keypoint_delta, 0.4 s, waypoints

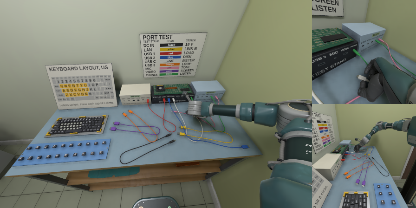R 241 563 491, -21 91 35, 86 0 51, 11, tips 17 28 107, 18 65 108, 6 43 74, -10 41 66, -21 39 60. Base. Head -4 45. Camera 565, 0 71 70, 100 0 0

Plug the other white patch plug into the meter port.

R499507500500501501500501501t500500500i500500500m500500499r500500499l500500500 B500500500
